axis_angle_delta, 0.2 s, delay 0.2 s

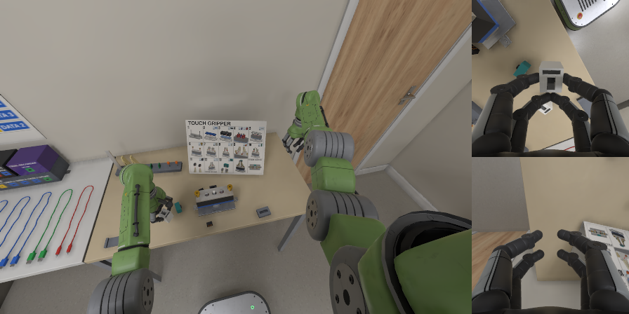R 662 -421 201, 0 0 -100, -1 100 0, 22, tips 18 -19 146, 18 19 147, -18 19 146, -18 -19 146. L 497 214 119, 0 0 -100, -81 58 0, 28, tips 18 22 146, 18 -21 145, -18 -4 146, -18 5 146. Base. Camera 112 -18 818, 66 -14 -74, -21 -98 0

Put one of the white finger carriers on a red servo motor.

right position: 0.0 0.0 0.0; rotation: -0.26 -0.96 0.09 0.1; gripper: 2.2; index: 0.0 0.1 0.0; middle: 0.0 0.0 0.0; ring: 0.0 0.0 0.0
left position: 1.5 -5.6 3.0; rotation: 0.00 0.00 -1.00 36.0; gripper: 1.3; thumb: 0.0 -2.1 -0.8; index: 0.0 3.0 -1.3; middle: 0.0 3.1 -2.0; ring: 0.0 -3.1 -2.0
base: 0.0 0.0 0.0
